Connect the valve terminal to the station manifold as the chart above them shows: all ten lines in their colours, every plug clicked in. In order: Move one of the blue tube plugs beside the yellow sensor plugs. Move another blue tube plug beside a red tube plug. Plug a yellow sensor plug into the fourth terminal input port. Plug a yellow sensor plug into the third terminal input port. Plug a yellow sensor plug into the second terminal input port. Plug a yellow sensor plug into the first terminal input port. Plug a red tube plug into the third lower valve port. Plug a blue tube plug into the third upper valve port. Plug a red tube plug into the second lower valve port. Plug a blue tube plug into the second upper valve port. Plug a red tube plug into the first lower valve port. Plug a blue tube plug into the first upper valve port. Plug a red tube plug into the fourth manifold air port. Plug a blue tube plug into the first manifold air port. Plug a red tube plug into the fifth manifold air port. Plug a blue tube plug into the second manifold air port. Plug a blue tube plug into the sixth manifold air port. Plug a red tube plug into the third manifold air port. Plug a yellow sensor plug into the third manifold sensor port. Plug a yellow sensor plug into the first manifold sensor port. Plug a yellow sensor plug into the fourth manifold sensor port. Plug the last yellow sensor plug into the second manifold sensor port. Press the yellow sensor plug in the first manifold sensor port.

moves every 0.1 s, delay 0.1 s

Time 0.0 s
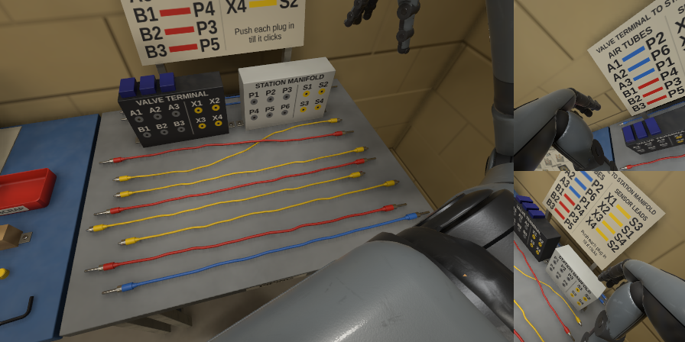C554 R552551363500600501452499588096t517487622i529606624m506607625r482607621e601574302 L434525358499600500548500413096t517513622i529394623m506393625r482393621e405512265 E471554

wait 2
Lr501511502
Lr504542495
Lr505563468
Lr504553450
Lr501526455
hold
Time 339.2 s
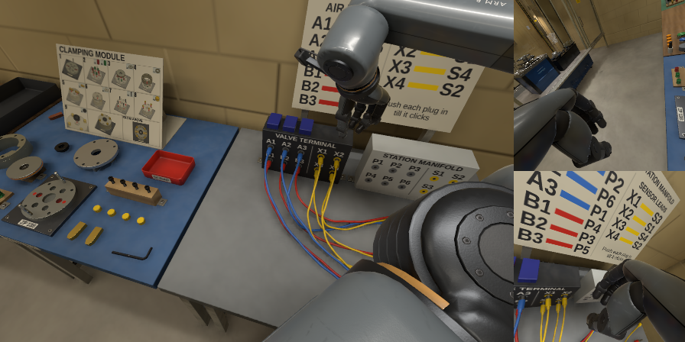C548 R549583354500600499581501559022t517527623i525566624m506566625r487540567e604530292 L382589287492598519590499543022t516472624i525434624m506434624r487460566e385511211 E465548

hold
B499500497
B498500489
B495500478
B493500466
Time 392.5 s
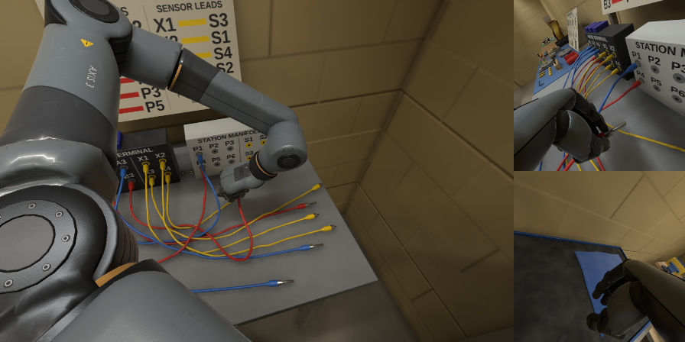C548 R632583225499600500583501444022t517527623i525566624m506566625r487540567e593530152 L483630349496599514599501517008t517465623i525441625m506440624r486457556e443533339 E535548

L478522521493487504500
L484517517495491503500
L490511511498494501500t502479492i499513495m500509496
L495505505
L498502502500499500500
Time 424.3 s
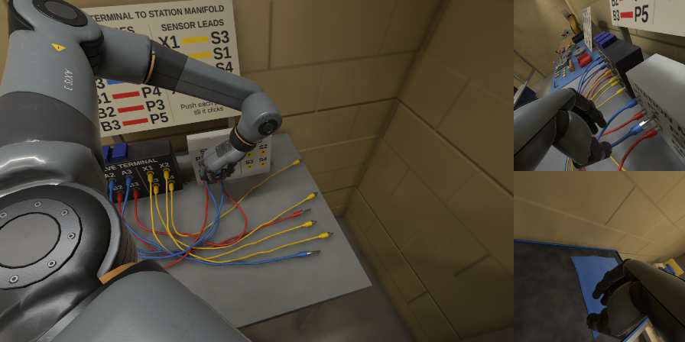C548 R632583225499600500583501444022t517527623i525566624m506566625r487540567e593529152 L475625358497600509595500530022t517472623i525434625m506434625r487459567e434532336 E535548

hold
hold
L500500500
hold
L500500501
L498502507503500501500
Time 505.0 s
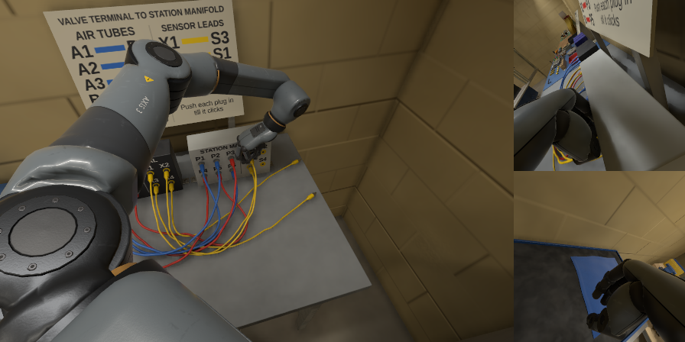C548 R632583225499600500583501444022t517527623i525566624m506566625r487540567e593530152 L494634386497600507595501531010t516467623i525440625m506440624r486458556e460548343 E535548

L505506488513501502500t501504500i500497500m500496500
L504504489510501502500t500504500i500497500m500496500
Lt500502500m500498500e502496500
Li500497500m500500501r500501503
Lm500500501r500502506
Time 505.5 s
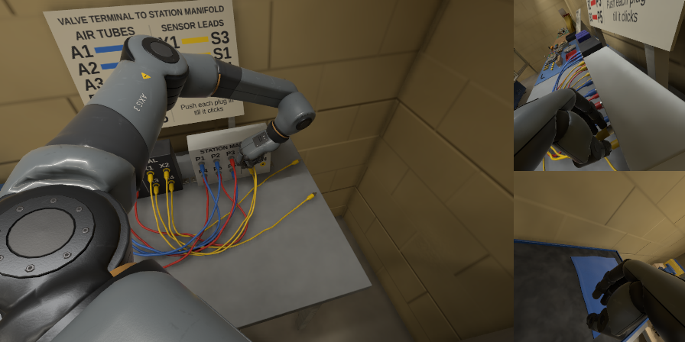C548 R632583225499600500583501444022t517527623i525566624m506566625r487540567e593529152 L495635383495598520595499530019t517471623i525436625m506435624r486458556e459546343 E535548

Lr500502508
Lt500501500
Lt500496500i499506499m500505500r500500505
hold
Li499506500m500505500
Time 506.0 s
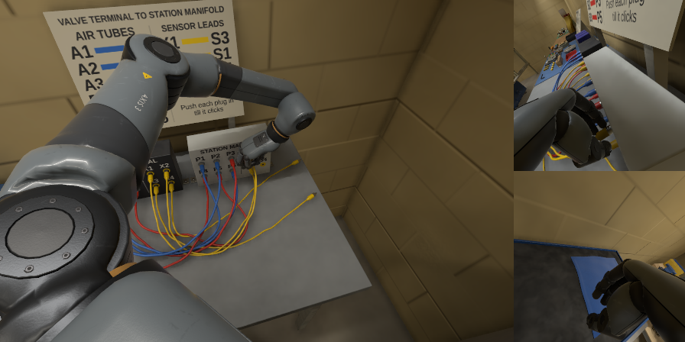C548 R632583225499600500583501444022t517527623i525566624m506566625r487540567e593529152 L495636383495598519595499530016t517470623i525437625m506438625r487460566e459546342 E535548

Lt500497500i500499500m500505500
Lt500497500i500499500m500505500
Lt500502501m500505500
Lt500494498i500506499m500503498r500500499
Lt501486495i499510497m500506496r500500497
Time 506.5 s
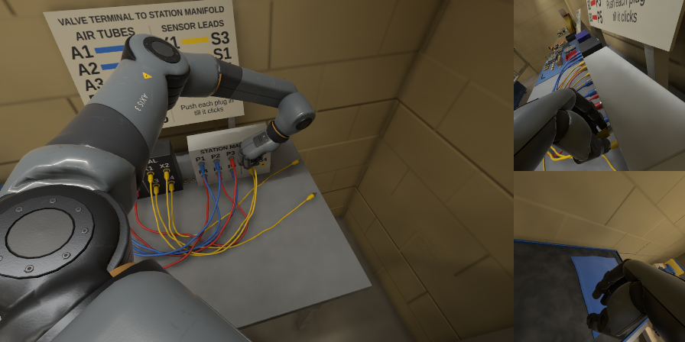C548 R632583225499600500583501444022t517527623i525566624m506566625r487540567e593529152 L495636383495598519595499530011t517468624i525438625m506443626r487460567e459546342 E535548

Lt502478491i499512496m500509494
Lt502479492i499512496m500510495r500500497
Lt502487496i499509498m500507497r500500497
Lr500500497
Li499509497r500500497
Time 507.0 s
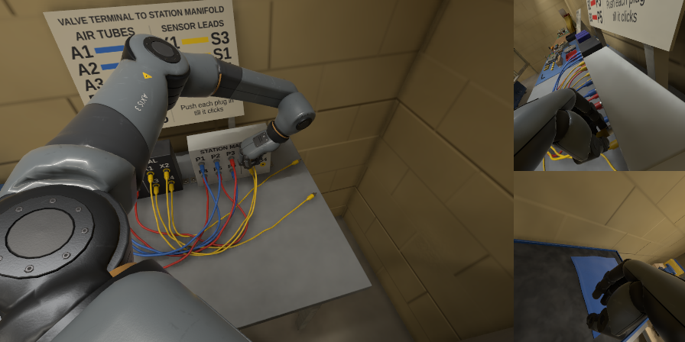C548 R632583225499600500583501444022t517527623i525566624m506566625r487540567e593529152 L495636383495598519595499530007t517465623i525440625m506443624r487459562e459546342 E535548

Lt502486496m500508497r500500497
L500500501497499499500
L500498502492497497500i499509497r500499497
L500498504492497497500
L500499506
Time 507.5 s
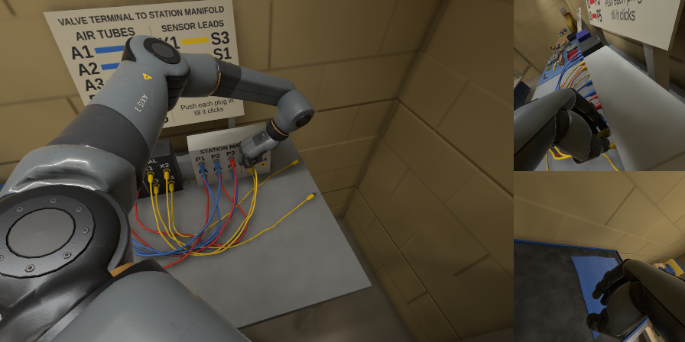C548 R632583225499600500583501444022t517527623i525566624m506566625r487540567e593529152 L495635383497599512594499533007t517466623i525441625m506444625r487459558e459547343 E535548

L499500507499500500500t502484495i499510497m500508496r500499499
L499500509t502482493i499512496m500509495
L499500511t503480493i499513496m500511495
L499500511t503479492i499514495r500499500
L499500511
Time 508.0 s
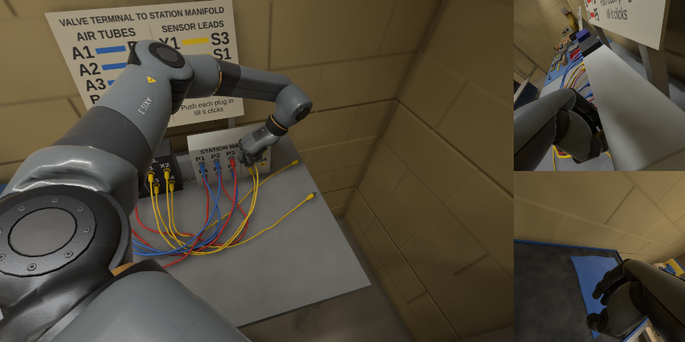C548 R632584225499600500583501444022t517527623i525566624m506566625r487540567e593530153 L496635385497600509594500533007t516465623i525440625m506443625r486458557e461548344 E535548

L498502511m500512494
L498503511
L496502511
hold
L497500511
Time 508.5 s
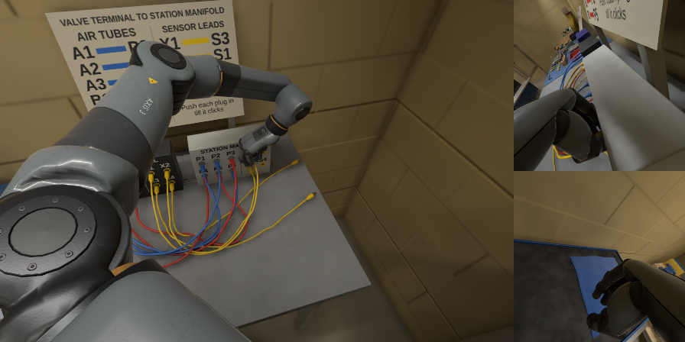C548 R632584225499600500583501444022t517527623i525566624m506566625r487540567e593530153 L495635386497600509594500533007t516464623i525440625m506443625r486457557e461548344 E535548

L499500507
L500500504
L500501501
L500501499
L500501498
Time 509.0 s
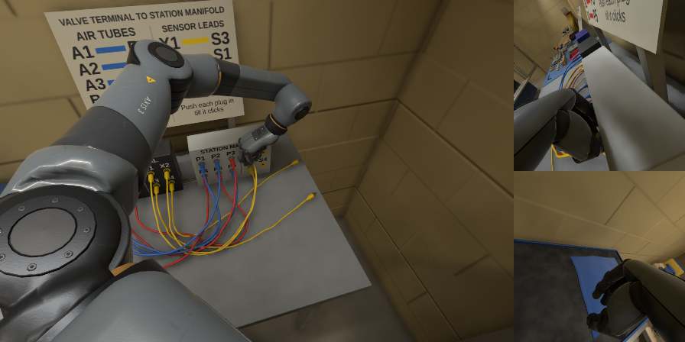C548 R632583225499600500583501444022t517527623i525566624m506566625r487540567e593529152 L495635385497599510594500533006t516464623i525440625m506443625r486457557e460548343 E535548

hold
hold
hold
Lt502486495i499509497m500507496r500501502
Lt501498499i500500499m500498498r500502506
Lt501507500i501494499m500492499r500501507
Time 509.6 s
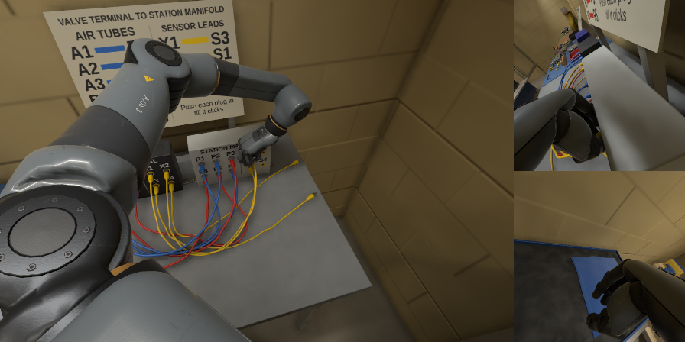C548 R632583225499600500583501444022t517527623i525566624m506566625r487540567e593529152 L495635384497599510594500533007t516465623i525440625m506443625r487458558e460547342 E535548

Lt500508501i501494500m500491500r500501505
Lt500509501i501494500m500492501r500501505
Lt500504500i500498500m500497500
L500500500t500501500
Lm500501500
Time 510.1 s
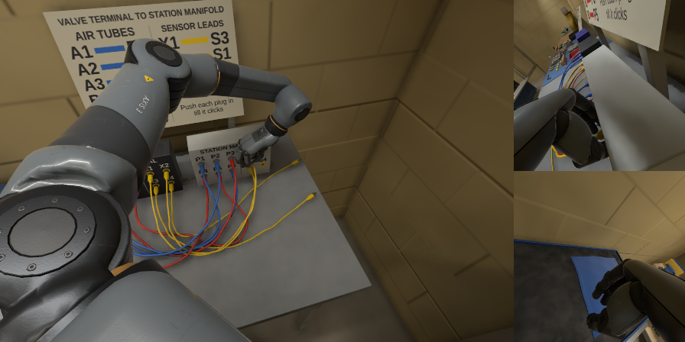C548 R632583225499600500583501444022t517527623i525566624m506566625r487540567e593529152 L495635384497599510594500533023t517473623i525433625m506433624r487460566e460548342 E535548

L500498499
L501495497
L502490494
L504487490500502500500
L507486485500506500500
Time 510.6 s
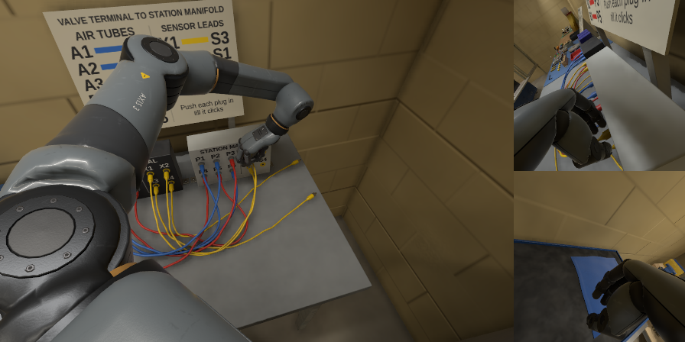C548 R632583225499600500583501444022t517527623i525566624m506566625r487540567e593529152 L496631382497599510595499532023t517473624i525433624m506434625r487460566e458545342 E535548

L511487481500510500500
L518490479500514500500
L523494480500516501500
L527497482499518501500
L530500485499518500500
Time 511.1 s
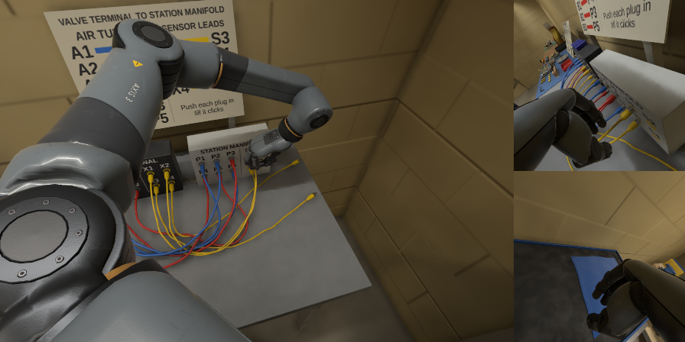C548 R632583225499600500583501444022t517527623i525566624m506566625r487540567e593529152 L506627371499599510600500506023t517473624i525434624m506434625r487460566e460541342 E535548

L531502488500518500500
L531503489500518500500
L531506491500517500500
L532508492500517499500
L531510493499518499500
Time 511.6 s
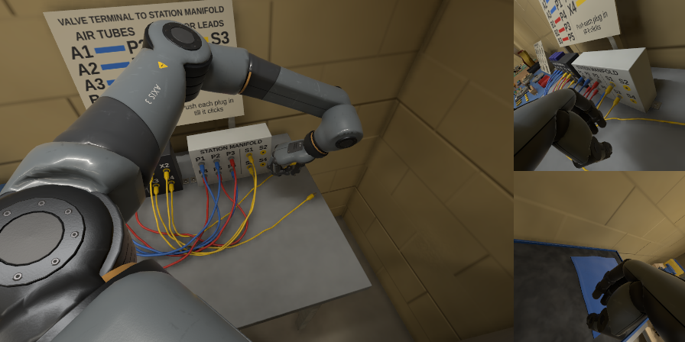C548 R632583225499600500583501444022t517527623i525566624m506566625r487540567e593529152 L523630366502600509596500474023t517473624i525434624m506434625r487460566e472542341 E535548

L530512494499518500500
L529515496500518500500
L527519496500518499500
L523522497500518499500
L519525497500517500500
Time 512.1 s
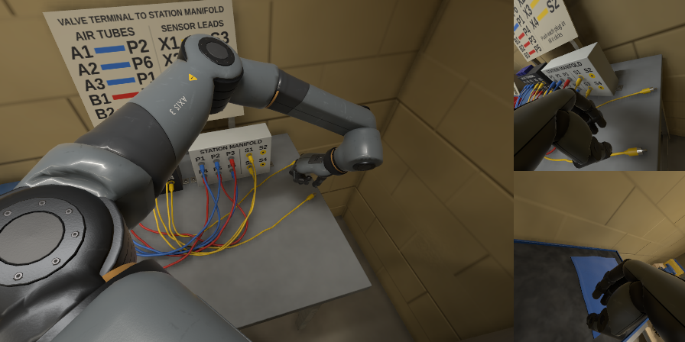C548 R632583225499600500583501444022t517527623i525566624m506566625r487540567e593529152 L538639363505600507582500443023t517473624i525434624m506434625r487460566e482546339 E535548

L515527498500516500500
L511526499500515499500
L506520500500512499500
L502513500500508499500
L501506499
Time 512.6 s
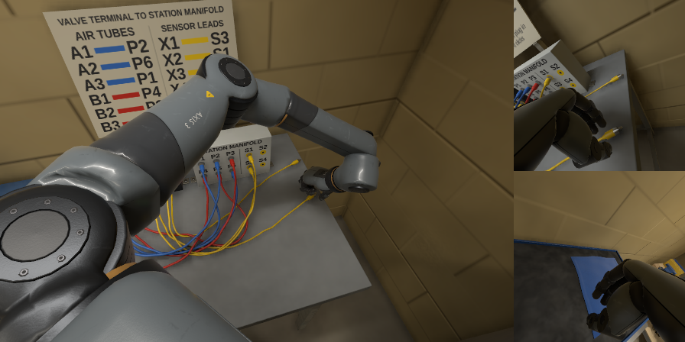C548 R632583225499600500583501444022t517527623i525566624m506566625r487540567e593529152 L544650363507600505566499425023t517473624i525434624m506434625r487460566e486552338 E535548

hold
L500500500
hold
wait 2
L499501502
L498503505
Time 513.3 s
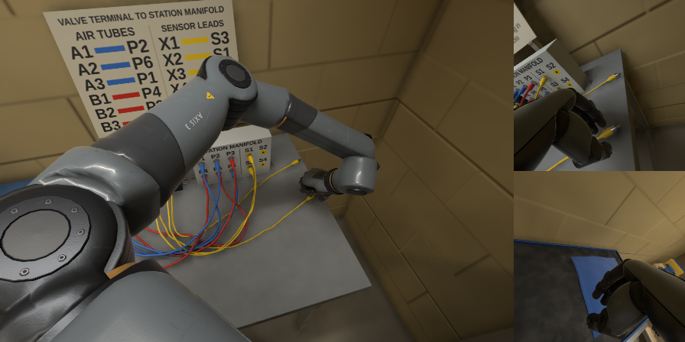C548 R632583225499600500583501444022t517527623i525566624m506566625r487540567e593529152 L544651363507600505565499424023t517473624i525434624m506434625r487460566e486552338 E535548

L497506508
L496508509
L497509507
L498510504
L499511502
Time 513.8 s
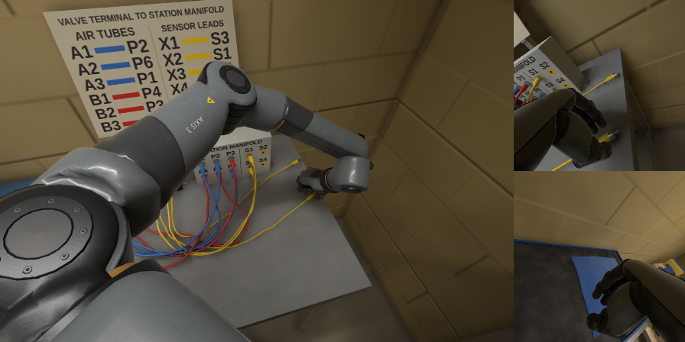C548 R632583225499600500583501444022t517527623i525566624m506566625r487540567e593529152 L542655367507600505565499424023t517473624i525434624m506434625r487460566e486555337 E535548

L499510500
L500508500
L500505500
hold
hold
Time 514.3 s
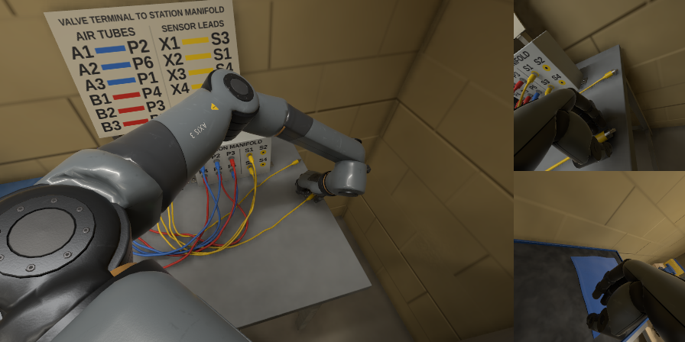C548 R632583225499600500583501444022t517527623i525566624m506566625r487540567e593529152 L542658367507600505566500424022t517473624i525434624m506435624r487460566e487557337 E535548

hold
L501504499t500495500i500504500m500503501
L501505499
Lt500495500i500504500m500503501
Lt500495500i500504500m500503501
L502505497t500496500i500504500m500503501
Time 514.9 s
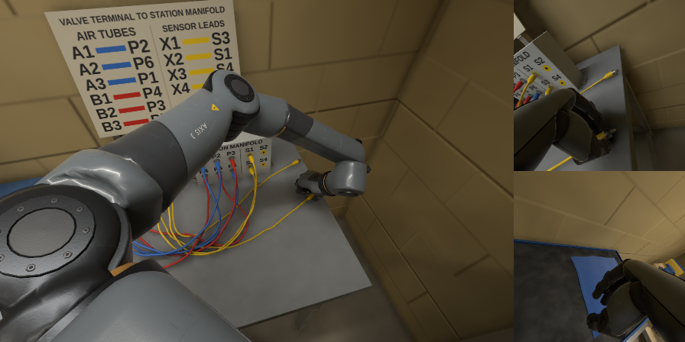C548 R632583225499600500583501444022t517527623i525566624m506566625r487540567e593530152 L542658368507600506566500424013t517468624i525438625m506438624r487460566e487557337 E535548

Lt500495500i500505500m500503501
Lt500499500i500501500m500499501
Lt501491497i500504498m500503499r500500499
Lt502483494i499508497m500506498r500500497
Lt502478491i499511496m500510496
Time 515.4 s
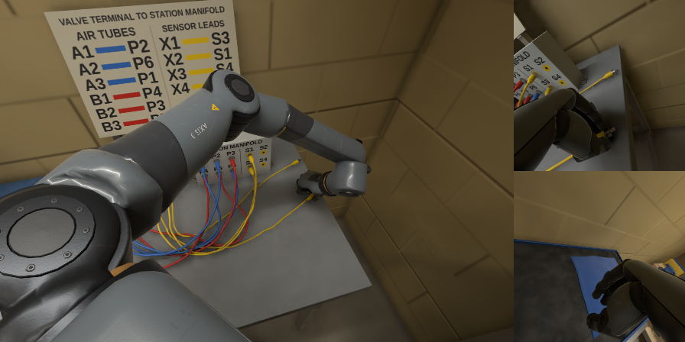C548 R632583225499600500583501444022t517527623i525566624m506566625r487540567e593530152 L542658367507600505565500424009t517465623i525440624m506439623r487460565e487557337 E535548

L501505499500500500500m500509497r500500497
Li499512496r500500497
hold
L500504499t503481493r500500497
L500501499
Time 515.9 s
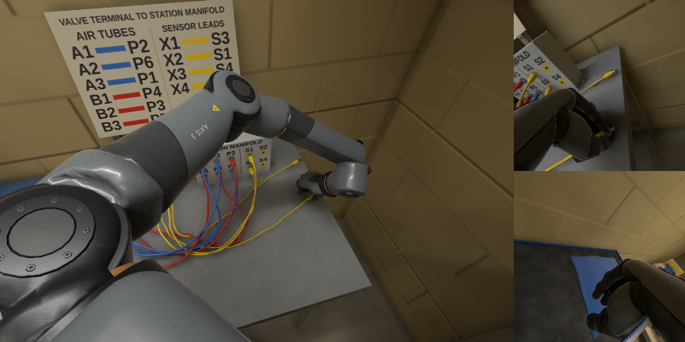C548 R632583225499600500583501444022t517527623i525566624m506566625r487540567e593530152 L542658367506600506566500424008t516464623i525440625m506439623r487460561e487557337 E535548

L500496499m500509497r500500497
L500489500
L500483501
L499484500t503480492i499511496r500499499
L499488500
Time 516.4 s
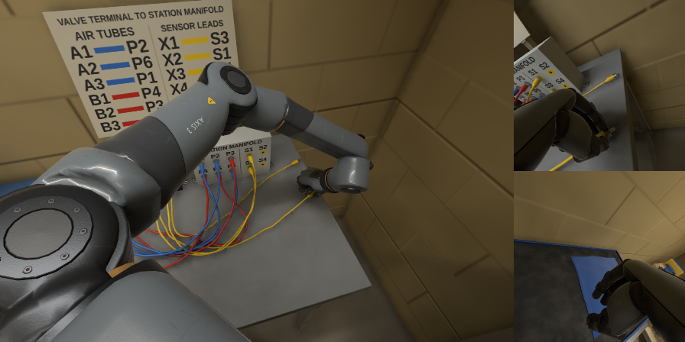C548 R632583225499600500583501444022t517527623i525566624m506566625r487540567e593529152 L542653367507600506565500424008t517464623i525440624m506439624r487459558e485553338 E535548

L500494500
Lm500509496r500499499
hold
hold
L499496500500498500500
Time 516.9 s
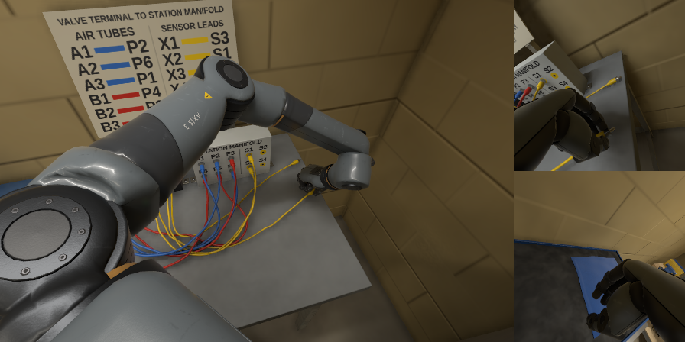C548 R632583225499600500583501444022t517527623i525566624m506566625r487540567e593529152 L542651367507600505565500424008t517464623i525440624m506439624r487458557e485552338 E535548

L499492499500494501500
L497486498501489502500
L495482496501486502500e504492499
L492479494500483501500e502489500
L488480492500482501500e498491502
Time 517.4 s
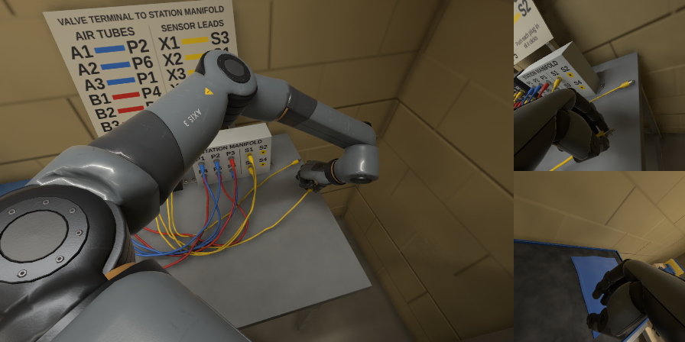C548 R632583225499600499583501444022t517527623i525566624m506566625r487540567e593529152 L540643365504600507580502440008t517464623i525440624m506439624r487458557e485548338 E535548

L485483492500482502500
L482487492500481502500
L479491493500481502500
L477495494500481501500
L476500495500482501500
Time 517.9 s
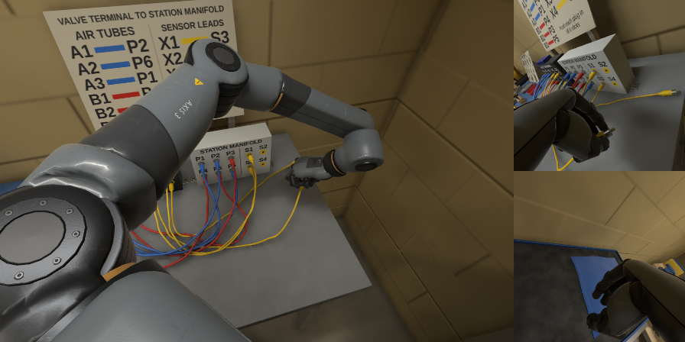C548 R632583225499600500583501444022t517527623i525566624m506566625r487540567e593529152 L530637361499600509596504471008t517464623i525440624m506439624r487458557e481547339 E535548

L476503498500482501500
L477507501500481502500
L478510504500481502500
L481513506500482501500
L483515508500482501500
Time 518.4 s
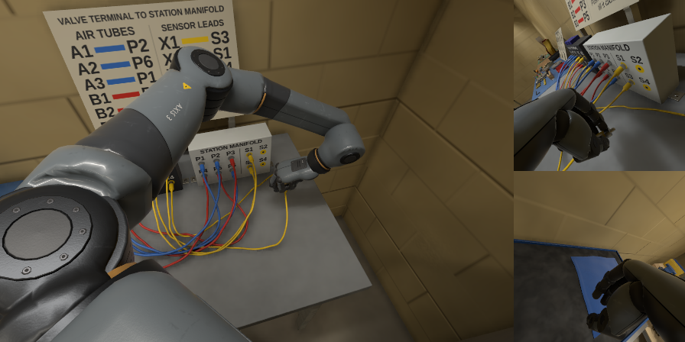C548 R632583225499600500583501444022t517527623i525566624m506566625r487540567e593530152 L518641362494599508600506505008t517464623i525440624m506439624r487458557e475551341 E535548

L485516510500482501500
L488516510500484501500
L491512508500488501500
L495508505500492500500
hold
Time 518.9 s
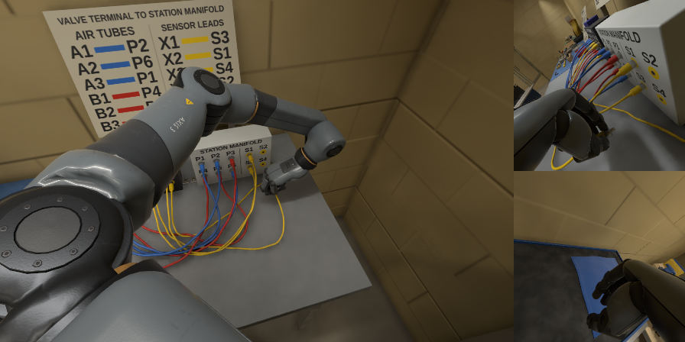C548 R632583225499600500583501444022t517527623i525566624m506566625r487540567e593529152 L512648366490599506595508531008t517464623i525440624m506439624r487458557e475558340 E535548

hold
hold
hold
L498500505
L497500510
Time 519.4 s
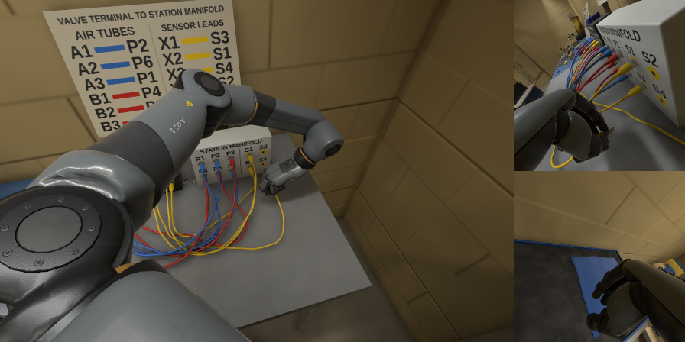C548 R632583225499600500583501444022t517527623i525566624m506566625r487540567e593530152 L511648367491599506595507531008t517464623i525440624m506439624r487458557e475558340 E535548

L495500518500501500500
L493500524500502500500
L492499528499502500500
L492499529499502500500
L493499526
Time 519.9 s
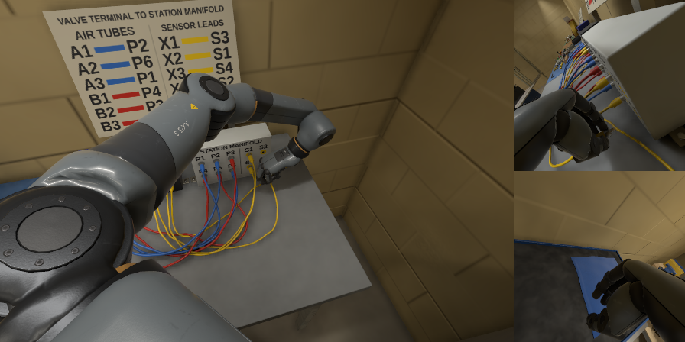C548 R632583225499600500583501444022t517527623i525566624m506566625r487540567e593529152 L508648380491599505595508529008t517464623i525440624m506439624r487458557e477560339 E535548

L493500522501501500500
L495500516
L497499511
L499500506
L499500503
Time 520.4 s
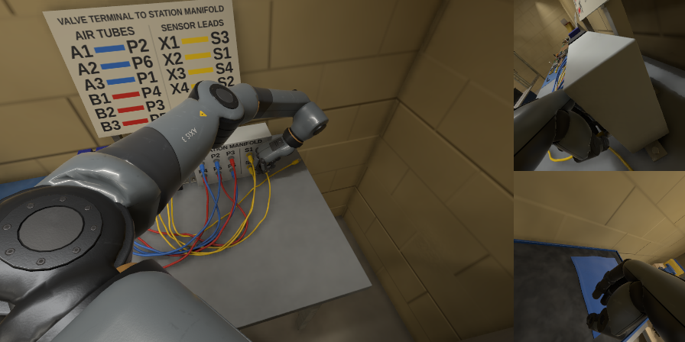C548 R632583225499600500583501444022t517527623i525566624m506566625r487540567e593530152 L506648388491599505596508528008t517464623i525440625m506439624r487458557e480563338 E535548

L499500503
hold
hold
L499501504t502484494i499509497m500507497r500499500
L498501506t501495498i500503499m500502499r500499500
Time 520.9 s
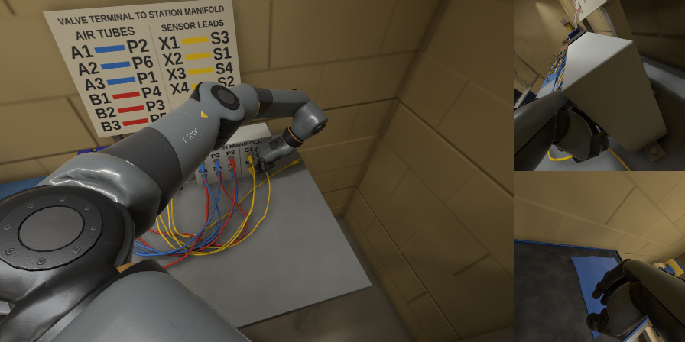C548 R632583225499600500583501444022t517527623i525566624m506566625r487540567e593530152 L506647389490599505596508528008t516464623i525440625m506439624r487458557e481563338 E535548

L498501506t500501500i500499500m500499500r500501500
L499501504501500500500t500501500i500499500m500499500r500501500
L501503497507499501500t501502500i500498500m500498500
L502505489512499502500t501502500i500498500m500497500
L502504489509499501500t501503500i500497500m500496500
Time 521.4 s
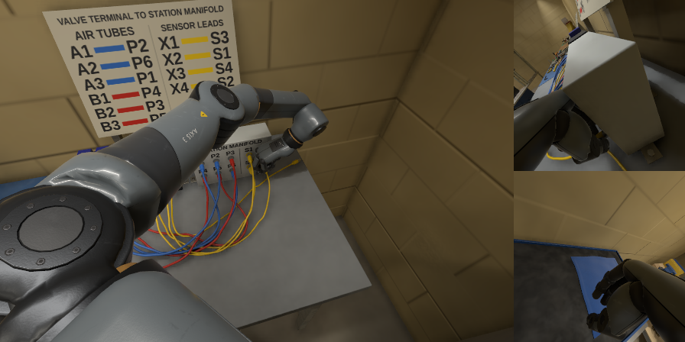C548 R632583225499600499583501444022t517527623i525566624m506566625r487540567e593529152 L506649387489598515595506530013t516467623i525437625m506437624r487458557e479561338 E535548

Lm500498500
Li500499500m500501500
Lt500502500m500501500r500501504
Lt500498501i500504500m500501501r500502510
Lt500497501i499506500m500504501
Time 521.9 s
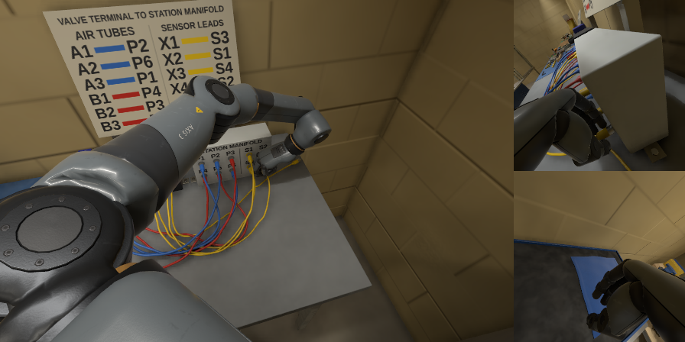C548 R632583225499600500583501444022t517527623i525566624m506566625r487540567e593529152 L506649386489598517595506530017t517469623i525436625m506436624r487460561e478561339 E535548

Lt500496500r500500506
Lt500494500i499506500m500505500
Lt500499500i500501500m500506500
Lm500506500
Lm500506500
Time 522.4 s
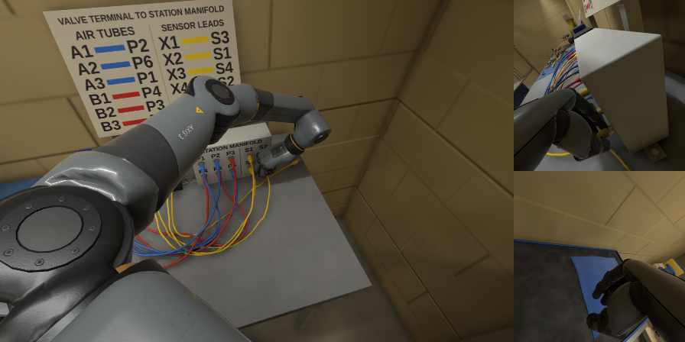C548 R632583225499600500583501444022t517527623i525566624m506566625r487540567e593529152 L506649386489598517595506530010t517467624i525439626m506442625r487460567e478561339 E535548

Lt501489497i499508498m500503498r500500499
Lt502482494i499512496m500505496r500500497
Lt502480493i499512496m500506495
Lr500500497
Lt502482494m500507497r500500497
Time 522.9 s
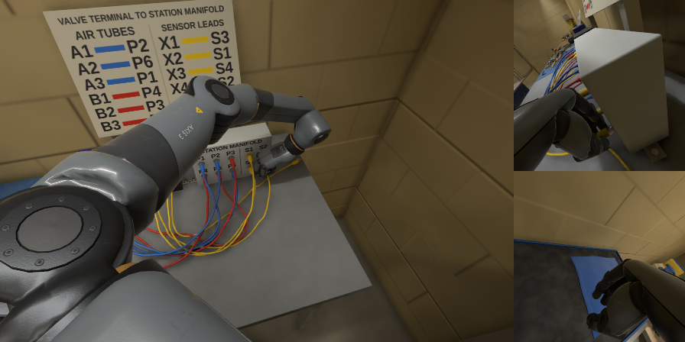C548 R632583225499600500583501444022t517527623i525566624m506566625r487540567e593529152 L506649386489598517595506530007t516465624i525440625m506443624r487460564e478561339 E535548

Lr500500497
Lr500500497
hold
L501499501495498499500r500499497
L501498503491497498500
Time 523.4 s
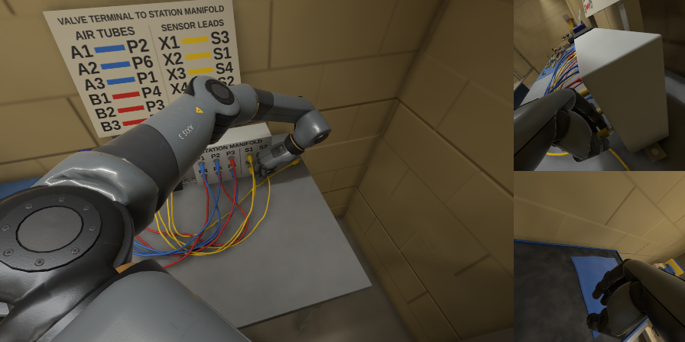C548 R632583225499600500583501444022t517527623i525566624m506566625r487540567e593529152 L506649386489598514595506532007t516465624i525440625m506443625r487459560e479561339 E535548

L500499505493498498500i499512496r500499498
L499500506t503479493i499513496m500509496r500499498
L498500508t503477491i499515495m500510495
L498500509t503477491r500499499
L499500510
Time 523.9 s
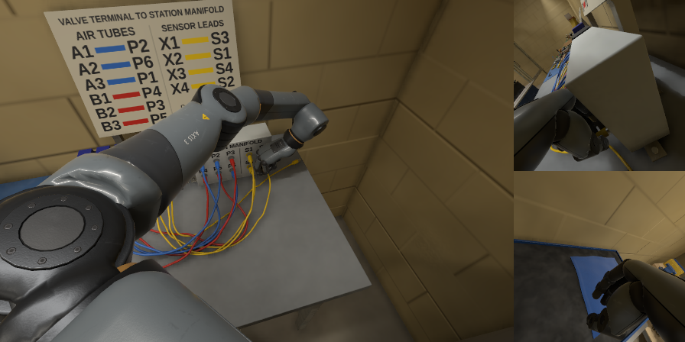C548 R632583225499600500583501444022t517527623i525566624m506566625r487540567e593530153 L507648388491599507594507533006t516464623i525439626m506442625r486458557e481564338 E535548

L499500511t504477491
L499501511
L498502510
L498502507
L497500507
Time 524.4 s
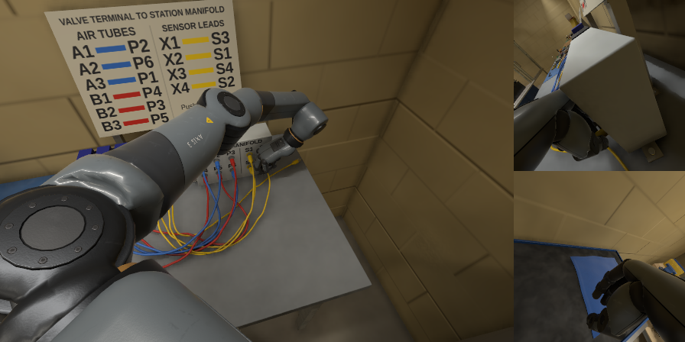C548 R632583225499600500583501444022t517527623i525566624m506566625r487540567e593530153 L507649389490599507594507533006t515463623i525439626m506442625r486457556e483565338 E535548

hold
L498499507
L499499505
L499500502
L499500500
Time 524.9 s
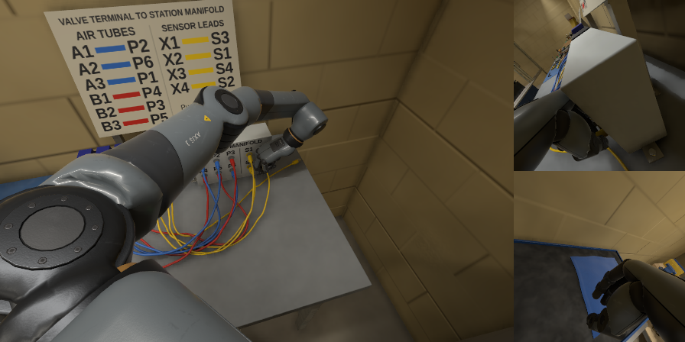C548 R632583225499600500583501444022t517527623i525566624m506566625r487540567e593530152 L506648389491599508594506533006t515463623i525439626m506442625r486457556e481564338 E535548

L500500498
L500500498
L500500498
hold
hold
Lt503480492i499514495m500510495r500500501
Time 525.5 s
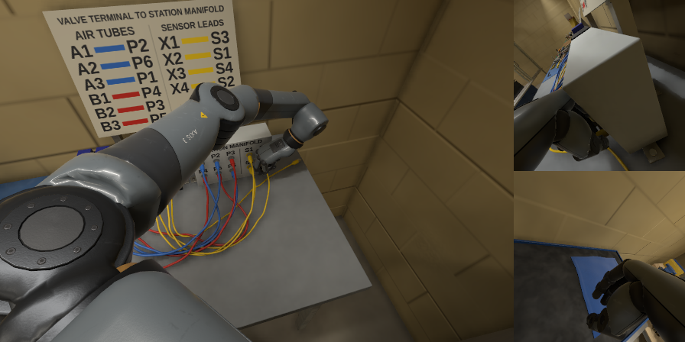C548 R632583225499600499583501444022t517527623i525566624m506566625r487540567e593529152 L506648388490599508594506533006t516463623i525439626m506442625r486457557e480563338 E535548

Lt502492497i500506497m500503498r500501504
Lt501505500i500497499m500495500r500502508
Lt501509500i501494499m500492500r500500507
Lt500509500m500492500r500500506
Lt500507500m500495500r500501503
Lt500502500m500499500
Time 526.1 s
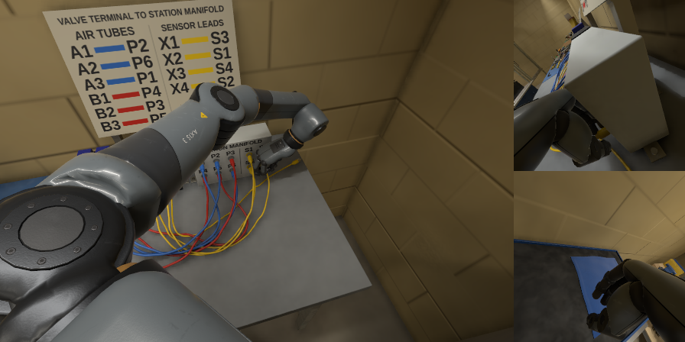C548 R632583225499600500583501444022t517527623i525566624m506566625r487540567e593529152 L506648387490599508594506533022t517473623i525434625m506434625r487459566e480563338 E535548

Lr500501501
L500499500
L500497498
L502492495
L503487491500502500500
L506484488500505500500
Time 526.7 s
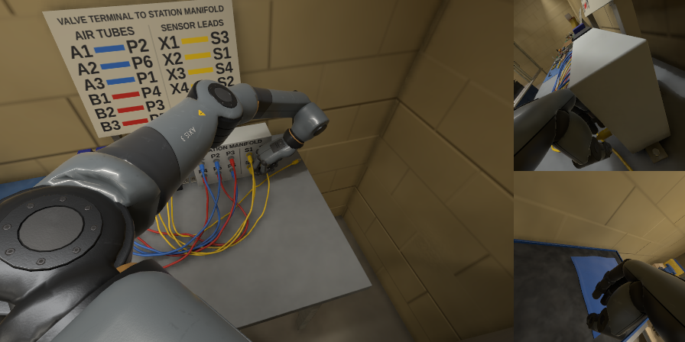C548 R632583225499600500583501444022t517527623i525566624m506566625r487540567e593529152 L507646386490599508594506532023t517473623i525433625m506434625r487460567e478560339 E535548

L508485485499509500500
L512487484499513499500
L516489486499517499500
L520491490499518499500
L523494494499518499500
